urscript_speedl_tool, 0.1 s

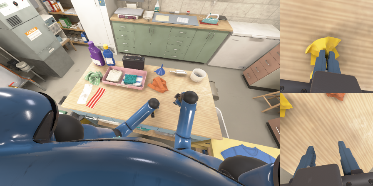R 293 649 337, 9 91 40, 63 -36 69, 50. L 118 769 355, 12 91 39, 96 -1 -27, 7. Base. Camera 850, 0 85 53, 100 0 0

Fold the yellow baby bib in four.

speedl(in_tool([0.000, 0.000, 0.000, 0.00, 0.00, 0.00]), a=5) # right
rq_move(120) # right
speedl(in_tool([0.020, -0.001, 0.057, -0.01, -0.09, -0.04]), a=5) # left
rq_move(239) # left
set_base([0.000, 0.000, 0.00])
